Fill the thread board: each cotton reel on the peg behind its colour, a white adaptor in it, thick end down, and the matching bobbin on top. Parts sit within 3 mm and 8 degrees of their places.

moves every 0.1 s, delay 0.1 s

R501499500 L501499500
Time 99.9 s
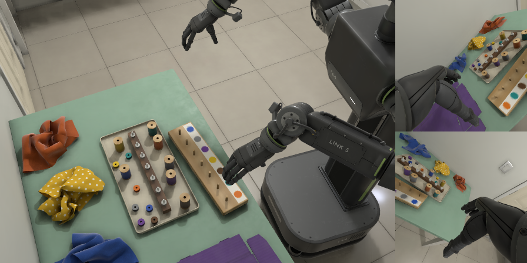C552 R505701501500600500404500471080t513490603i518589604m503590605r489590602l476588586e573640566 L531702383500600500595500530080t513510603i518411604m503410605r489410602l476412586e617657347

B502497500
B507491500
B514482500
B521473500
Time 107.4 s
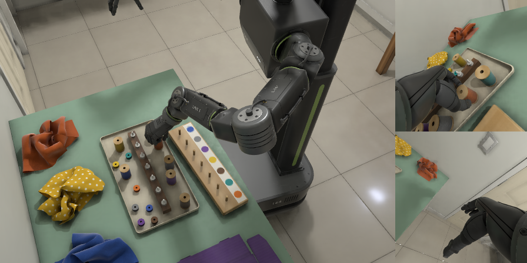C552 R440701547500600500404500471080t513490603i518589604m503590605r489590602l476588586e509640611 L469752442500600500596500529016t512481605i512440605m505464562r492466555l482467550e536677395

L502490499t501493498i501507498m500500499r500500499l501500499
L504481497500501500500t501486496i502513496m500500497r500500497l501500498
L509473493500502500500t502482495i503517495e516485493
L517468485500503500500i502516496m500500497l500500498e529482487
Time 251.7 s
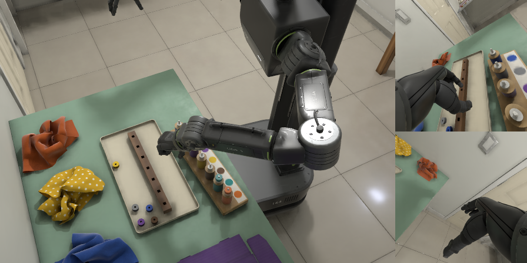C552 R440701547500600500404500471080t513490603i518589604m503590605r489590602l476588586e508639611 L479736419502600500583499444021t513484604i513437605m506464562r491466555l482468550e562674385

L433517511500512502500
L433519508500511502500
L435521505500511501500
L441522502500511502500
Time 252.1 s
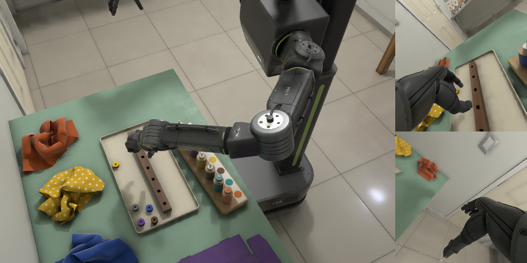C552 R440701547500600500404500471080t513490603i518589604m503590605r489590602l476588586e508639611 L455742423501600500574499433021t513484604i513437605m506464562r491466556l482468550e538679394

L450523500500512502500
L463523499500511502500
L475522498500510501500
L487518498499506501500
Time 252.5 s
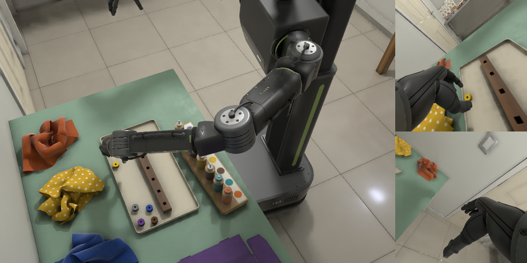C552 R440701547500600500404500471080t513490603i518589604m503590605r489590602l476588586e508639611 L439749423501600501564500423021t513484604i513437605m506464562r491466556l482468550e522689406

L496512498
L500506499
hold
hold
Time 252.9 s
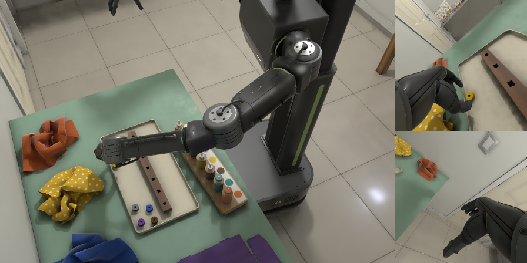C552 R440701547500600500404500471080t513490603i518589604m503590605r489590602l476588586e508639611 L436753423500600500561500420021t513484604i513437605m506464562r491466556l482468550e520692409

hold
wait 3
L501507501t500496500i500505500
L501513501e495506507
L501515501
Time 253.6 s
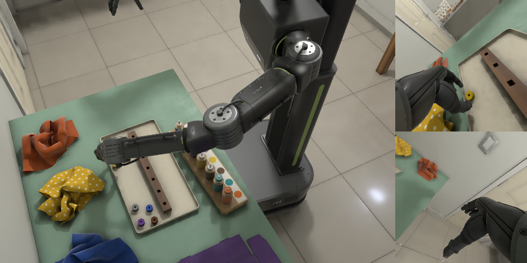C552 R440701547500600500404500471080t513490603i518589604m503590605r489590602l476588586e508639611 L436756423500600500561500421017t513482604i513440605m506464562r491466556l482468550e519693410

L501511501t500497500i500505500
L501506501t500497500i500505500
hold
Lt500497500i500505500
